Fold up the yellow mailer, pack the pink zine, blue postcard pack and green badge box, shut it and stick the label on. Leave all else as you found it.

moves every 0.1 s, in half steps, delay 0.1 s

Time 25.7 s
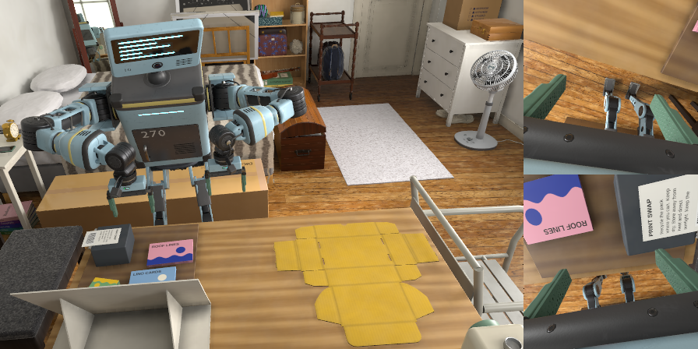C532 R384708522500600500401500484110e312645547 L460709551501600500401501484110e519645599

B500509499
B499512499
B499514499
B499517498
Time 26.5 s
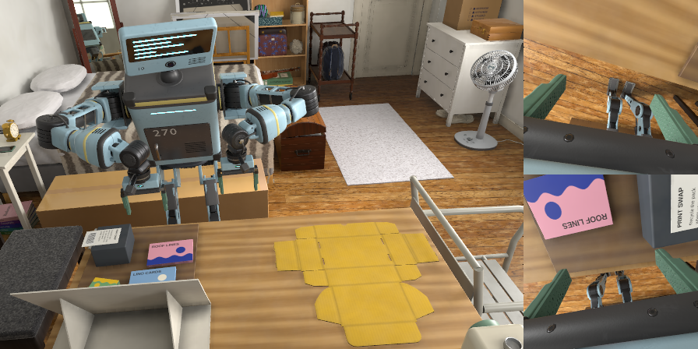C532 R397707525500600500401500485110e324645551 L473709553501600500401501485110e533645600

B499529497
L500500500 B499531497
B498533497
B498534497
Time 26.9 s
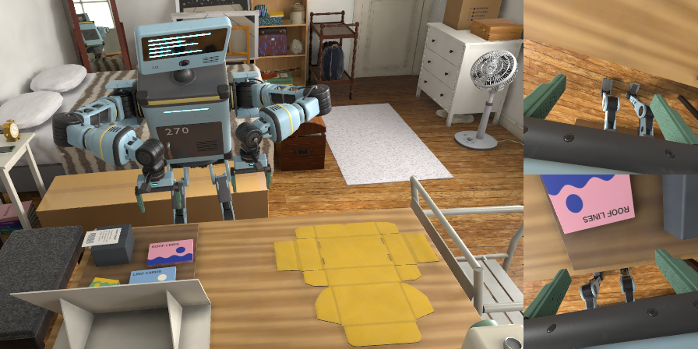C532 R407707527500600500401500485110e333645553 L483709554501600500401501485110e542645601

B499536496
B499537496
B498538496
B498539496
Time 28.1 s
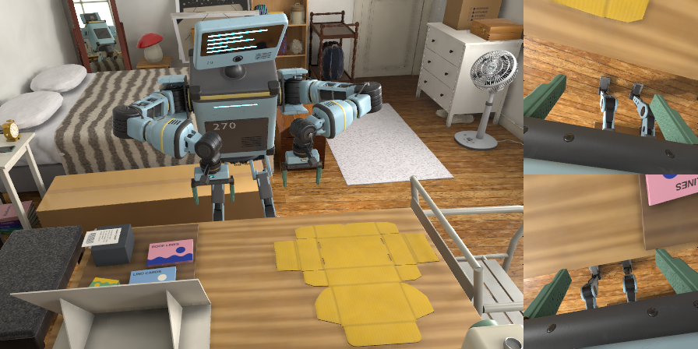C532 R454707536500600500401500489110e382645566 L530709561501600500401501489110e592645605

B499536496
B499535496
B499533497
B498532497
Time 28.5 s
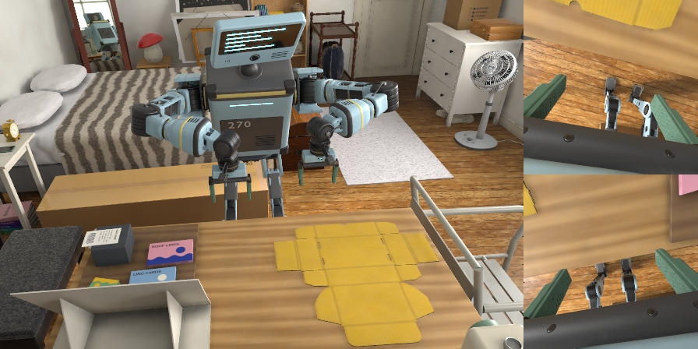C532 R466707538500600500400500490110e393645568 L543709562501600500400501490110e603645606

B498530497
B499528497
B499526497
B499524497
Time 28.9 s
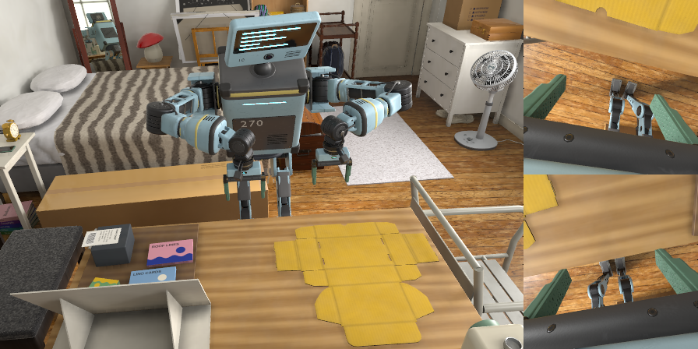C532 R478707540500600500400500491110e408645571 L556709563501600500400501491110e619645606

B499521498
B499518498
B499516498
B500513499
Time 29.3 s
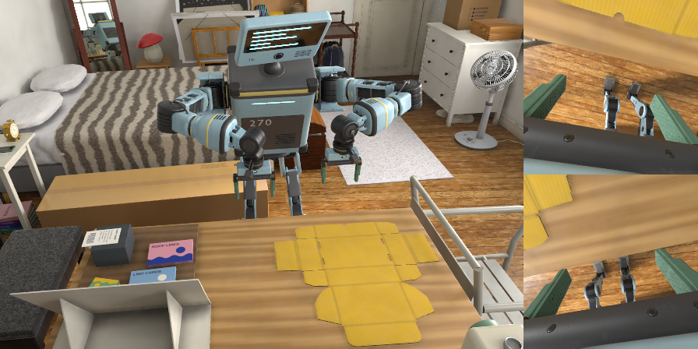C532 R486707542500600500400500492110e415645573 L563709564501600499400501492110e626645607

B500510499
B500507499
B500505499
hold
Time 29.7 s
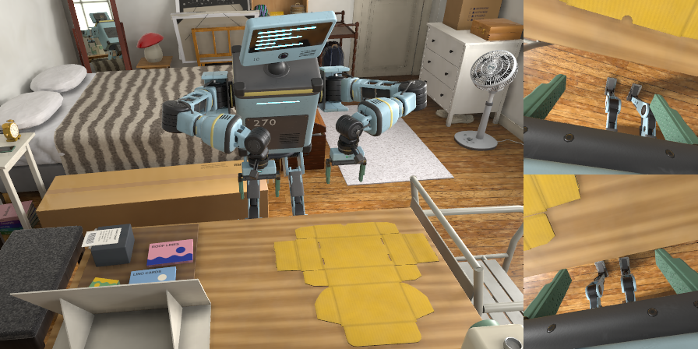C532 R489707542500600500400500492110e418645573 L566709564501600499400501492110e630645607

hold
hold
hold
hold
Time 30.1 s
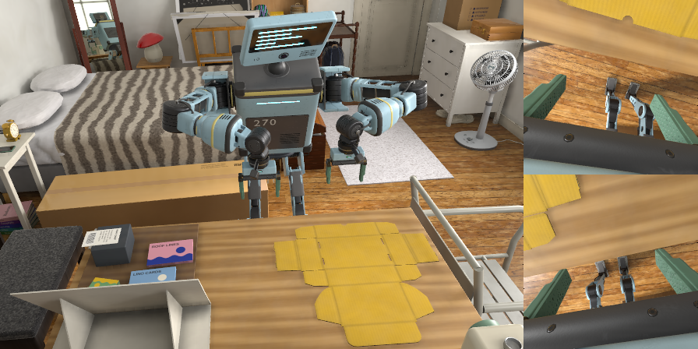C532 R489707542500600500400500492110e418645573 L566709564501600500400501492110e630645607

R507500500501502498460 L502500497500502500460
R540498503506510483460 L513502482497510493460
R579494508512520465460 L525502466495520490460
R604486509518528455460 L532502459493524489460
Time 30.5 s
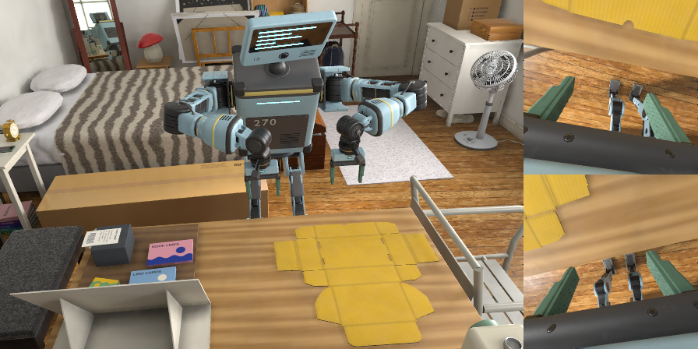C532 R495707542509600502400509497082e419646573 L568709562504600498400504497083e629645606

R615476506521532450460 L533504457492524486460
R623462502524536444460e521534492 L533504457492526486460
R624450495528540442460 L531502456494526487460
R626434485534546439469 L531502456494524487468
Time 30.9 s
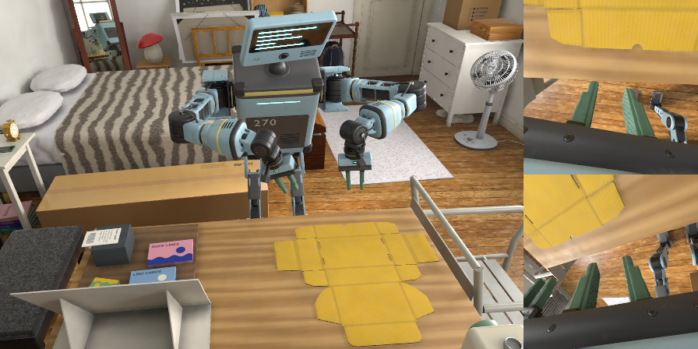C532 R523699543552585512417547530017e425655571 L576709551513599491403515518018e628645605

R620422474540550438500 L530502458491524488500e497492498
R608414460542552439500 L530502458491524488500
R594410449543552440500 L531500456492524486500
R577412439547552442500 L531502456492524486500
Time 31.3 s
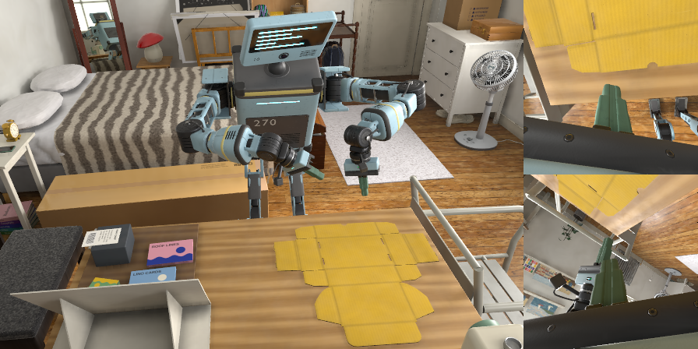C532 R546681536586550507460558571000e432664570 L583710542521596483409525534000e627644604

R560414427550552444500 L531502456491526488500
R543418416552552445500 L530502458493526489500
R527426409551552447500 L530504458494524487500
R509440403553552448500 L529504456492524486500
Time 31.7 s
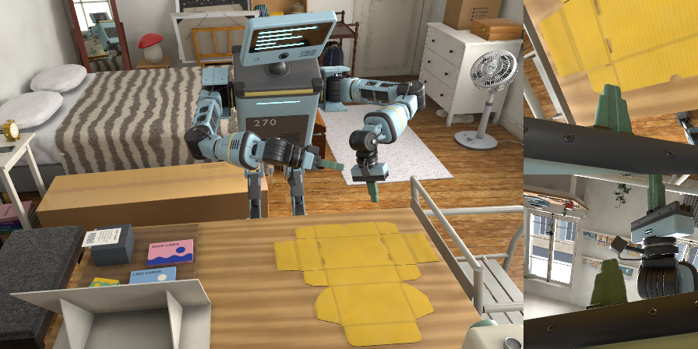C532 R556664519598514484511531594000e438669570 L590710533526593474420536548000e626645603

R494452398556552450500 L529506456492524486500e498496499
R480470394558552451500 L530506458492524486500
R470482398558552451500 L530504455491526488500
R459506398558552453500 L529510456493526489500
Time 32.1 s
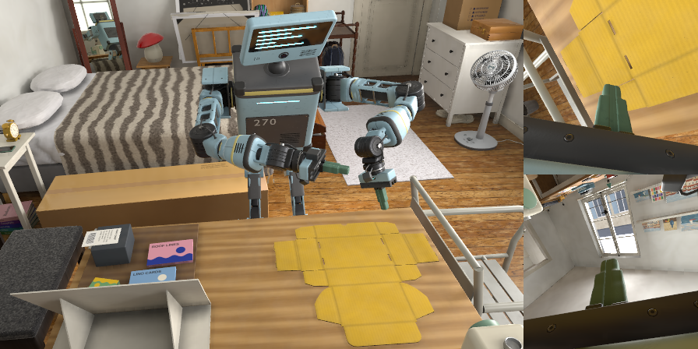C532 R553657497586494450548480585000e442664569 L596712523529589464434546560000e626646603

R448518401557552455500e522450499 L529508456493524489500
R438540409561554457500e526468499 L529510456494524487500
R434560420562554458500e528480500 L529512456492524486500
R433574434561554460500 L529512456491524488500
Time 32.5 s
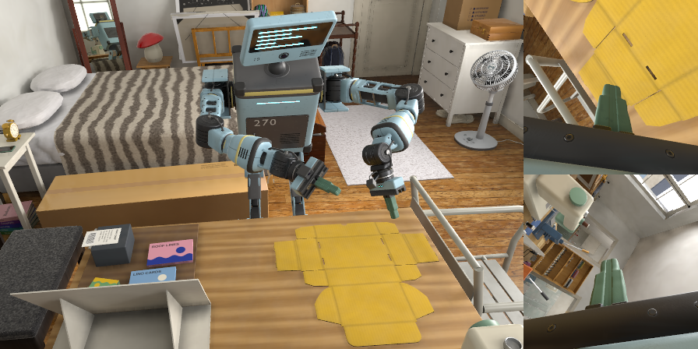C532 R541665478560500420558431544000e448656569 L602714514530584454451554568000e626648602

R431592447562554463500 L529514456491524488500
R434602467563552465500 L529514456492524486500
R435612484562552467500 L528518458494526487500
R443614501560548471500 L526520457493526489500e496514495
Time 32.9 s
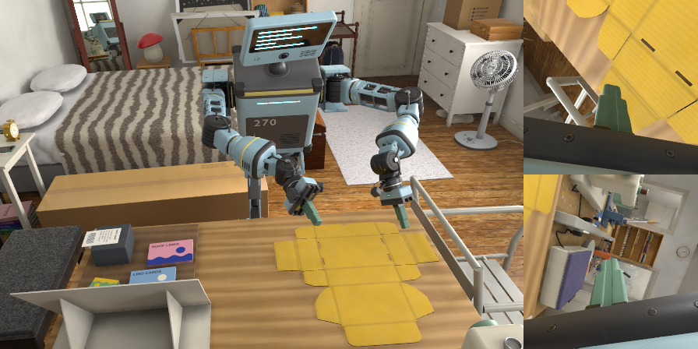C532 R527686470529529409542410486000e453660569 L608717504528579445470562573000e625651601

R452608513555544475500 L526520457491524488500e492514490
R461600526552540480500 L526520457492524486500e490516489
R468594534547536484500 L528522458492524486500e490520489
R472584539542532485500 L528522458493524489500e491524492
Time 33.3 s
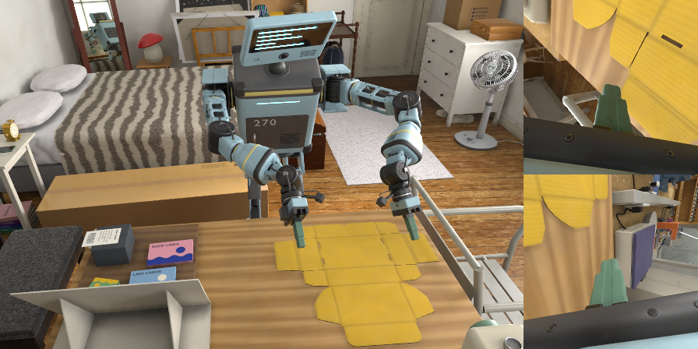C532 R518708474511559420517420443000e456665570 L614722495525573436490568573000e623655599

R479578539537528489500 L527520455493526489500e486522489
R488580523522518495500 L527522455491526488500
R498580508508506498500 L524522461491522488500
R499554502 L516516477495514492500
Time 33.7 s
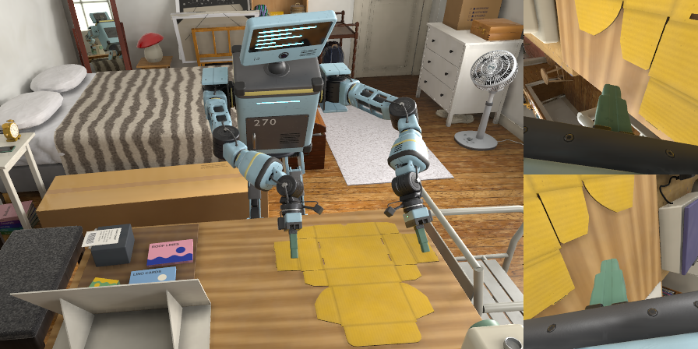C532 R516726480504572431504431428000e460672572 L620727486519567428509571570000e619660596

hold
hold
hold
R503538499 L501538503
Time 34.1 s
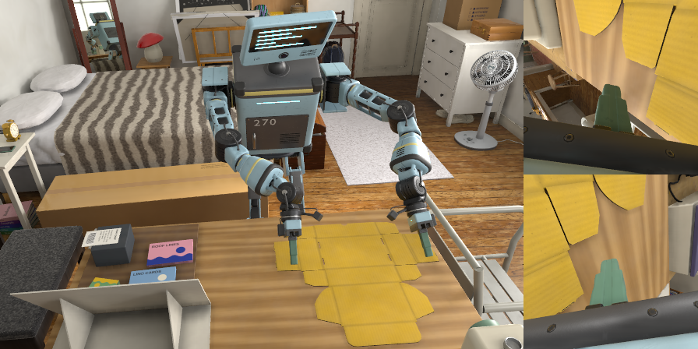C532 R516728480504572431504431428000e461674573 L621727485518567428511572569000e619661596

R503572499 L504570505500498500500
R503570502 L504570505
R500538500 L502540501
R499518502 L499518502
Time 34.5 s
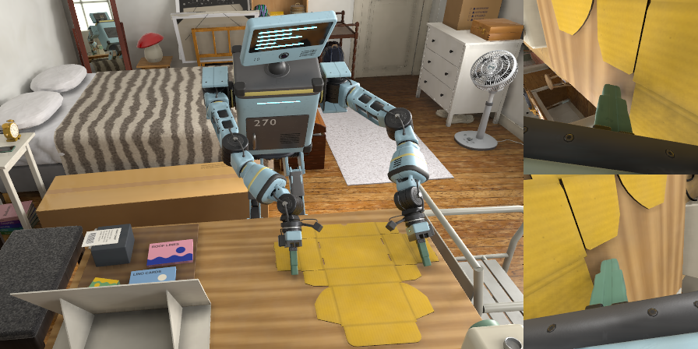C532 R516740480504572431504430428000e467680576 L621739486519566428511572569000e616669595

hold
hold
R499508509 L489508510
R499506518e468494488 L481506516
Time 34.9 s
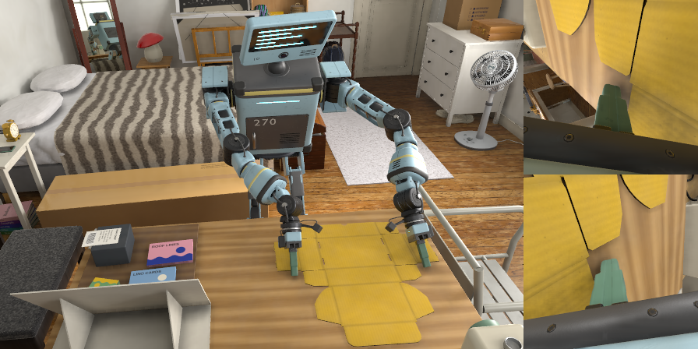C532 R516740480504571430504430429000e467680576 L621739486519566427511572568000e616669595

R499506525 L475506522e514486508
R497504528 L473504526504502500500e514486508
R485504533504498500500 L469504533506500501500e518488513
R472504539506498501500 L466504538506500501500e520488514
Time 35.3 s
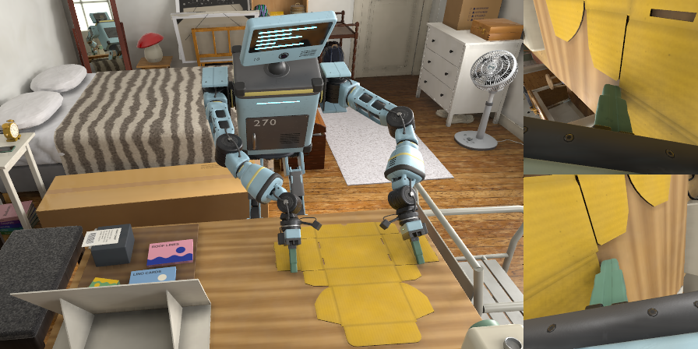C532 R515740485505571430504430429000e457679573 L616739491519567428511572569000e620667597

R456504550509500501500 L454504549506500501500
R447506557511500502500 L447504557509500501500
R442506561511500502500 L444504562511498502500
R444506562511500502500 L444504562511498502500
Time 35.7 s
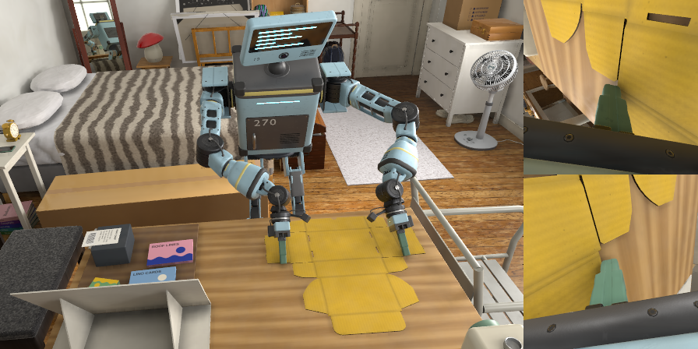C532 R505739496504575434505434425000e439677571 L606739502520570431510568572000e625664601

R444506562511502502500e421486506 L444504562511500502500
R444506562511502502500e428486508 L444504562509500501500
R444506562511500502500e429490513 L444504562509498501500
R441506563511500502500e430492516 L442504561511498502500
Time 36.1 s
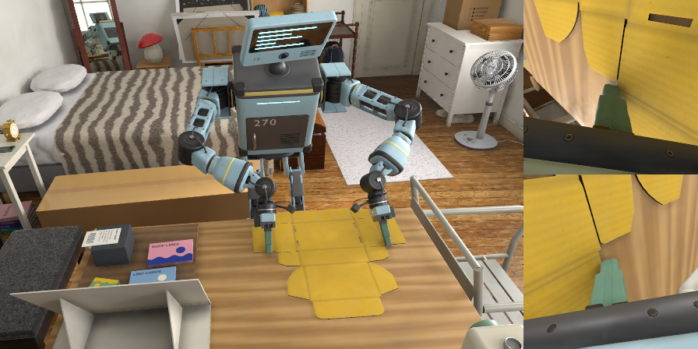C532 R495740507504578438505438422000e427675572 L596739513520573435509565575000e627663603

R442504561509500501500e433492518 L443504559511500502500
R445504560509500501500e437492520 L445504560509500501500
R445504560511500502500 L447504561509498501500
R445504560511500502500 L446504559511498502500e490494489
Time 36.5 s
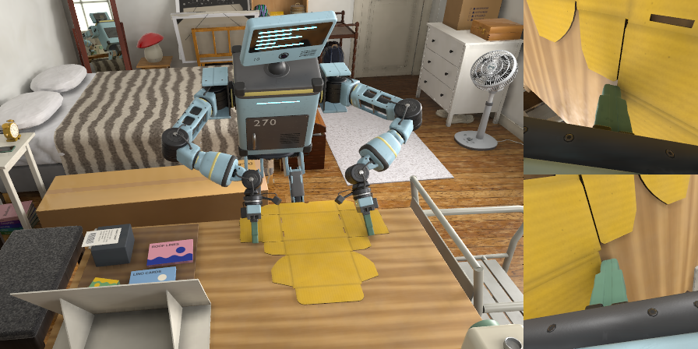C532 R483740520504582443505442418000e413674576 L584739526521577439508560579000e627662603

R453504551509500501500 L454504549e488494488
R463502538 L465502539506500501500
R481492516 L485490517
R495478497 L505478496
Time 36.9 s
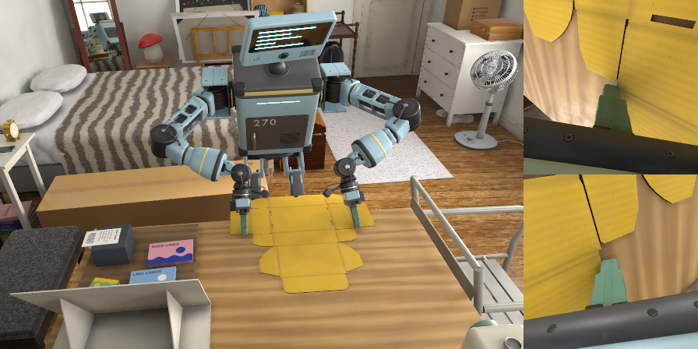C532 R474740530504584446505446416000e401672581 L575739535520580444507556582000e625661601

R502468485502500501500 L516470484
R499470486 L515472486
R501482491 L510482492
hold
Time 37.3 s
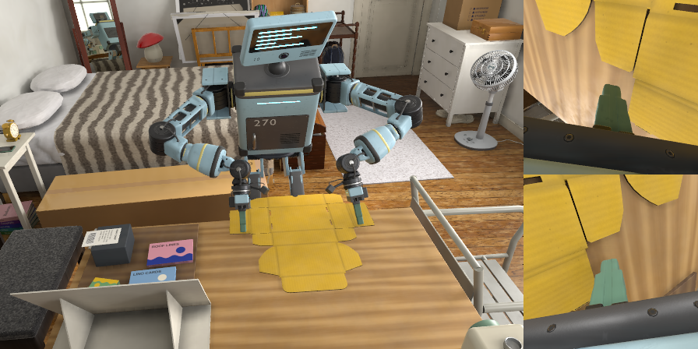C532 R474734527503585447505447415000e401669581 L578733533520580444507556582000e627658602

hold
hold
R504494489510508480500 L476500513509500505540
R508488479521514461500 L450498528516500512540
R507484474523516453500 L439498536520500514540
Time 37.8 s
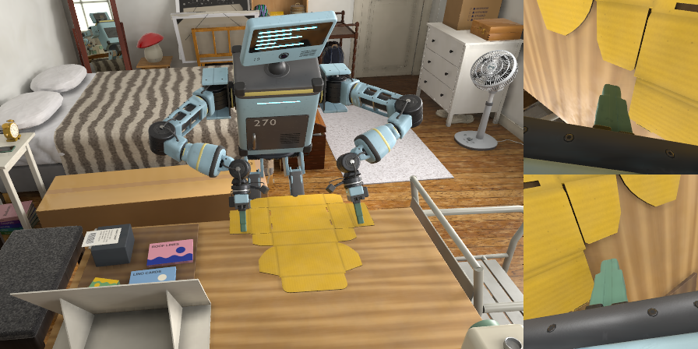C532 R474734526507586449501449414000e400669581 L577733534519582446506554584000e626658602

R508482475524516452500e476500516 L440500538520498514540
R511482474524516452500 L441500537520500514540
R510480471522516452500 L441498537520500514540
R511484474522516452500 L441498537520500514540e480496483
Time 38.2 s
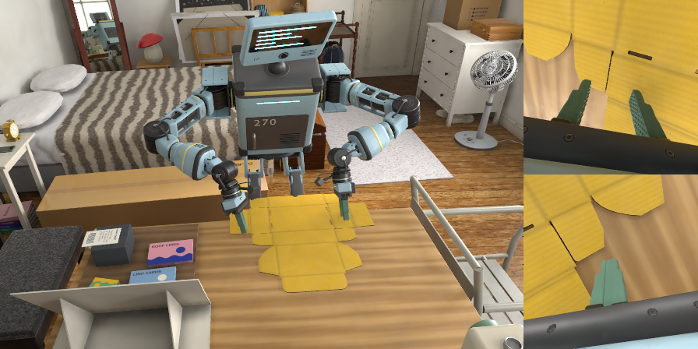C532 R477729520535586464473473408000e395671585 L562733543509591459500541591065e622658598

R509484473524516452500 L441498537520500514538e480496483
R509488473524516452500 L441498537520500514500e482498484
R510490471522516452500 L442498535520500514500
R510492471522516452500 L441496537520500514500
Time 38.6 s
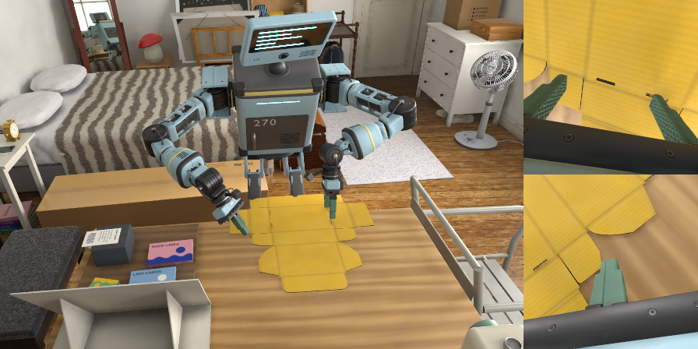C532 R478726514561575473457502410000e394677587 L549732551499596473496527596110e617658594

R508492472523514453500 L441496537520500514500
R509496470524516452500 L441496537520500514500
R509498470524516452500 L442498535520500514500
R508502467524516449500 L442500535518500516500
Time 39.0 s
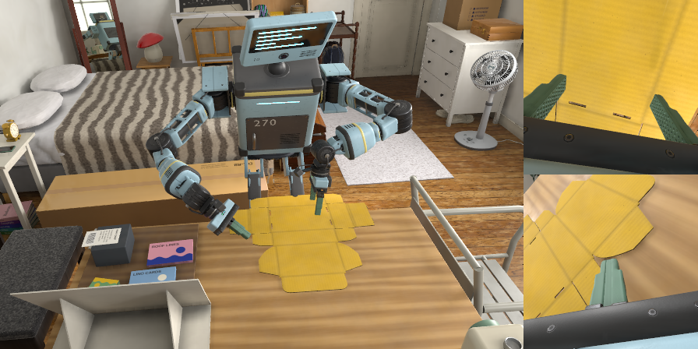C532 R480724508579557476453529417000e397685587 L538732557490598485494514599110e614659592

R507502465526518446500e544552501 L445502532518500513500
R507502465529518445500 L462518524513500510500
R504500463525518450500 L477530514508500507500
R503502479514512469500 L491526507
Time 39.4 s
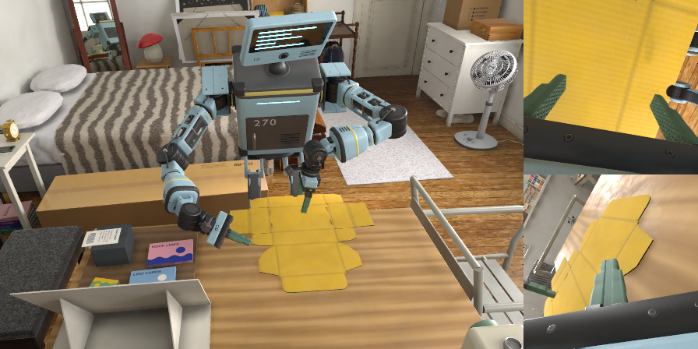C532 R481725499593524473464565433000e410698587 L526734564480598498494501600110e609665589

R502500492
hold
R500500500500500500500
R500500500
